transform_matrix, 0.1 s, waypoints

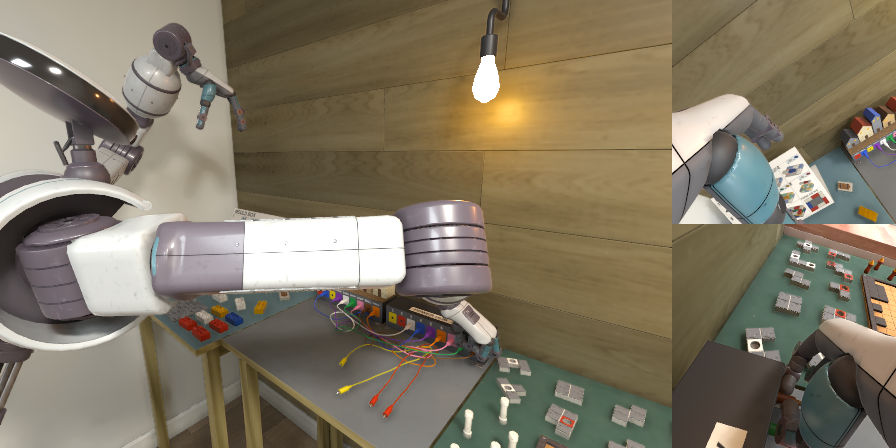R 807 -481 31, 29 13 -95, -7 -98 -16, 0, tips 21 45 132, 30 69 136, 9 56 78. L 543 251 647, 0 0 -100, -100 0 0, 119, tips 21 14 152, 30 -130 154, 6 -130 154. Base. Camera -19 -770 570, 71 67 -22, 69 -73 -2
right matrix: 0.954 -0.070 0.290 0.807 -0.113 -0.984 0.135 -0.481 0.276 -0.162 -0.947 0.031; gripper: 0.000; thumb: 0.021 0.045 0.132; index: 0.030 0.069 0.136; middle: 0.009 0.056 0.078
left matrix: -0.001 -1.000 0.002 0.543 -1.000 0.001 -0.002 0.251 0.002 -0.002 -1.000 0.647; gripper: 0.119; thumb: 0.021 0.014 0.152; index: 0.030 -0.130 0.154; middle: 0.006 -0.130 0.154
base: 0.000 0.000 0.000

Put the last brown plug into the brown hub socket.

right matrix: 0.957 -0.056 0.283 0.800 -0.098 -0.986 0.136 -0.480 0.272 -0.158 -0.949 0.031; thumb: 0.021 0.044 0.132; index: 0.031 0.071 0.136
left matrix: 0.001 -1.000 0.001 0.543 -1.000 -0.001 0.000 0.251 0.000 -0.001 -1.000 0.647
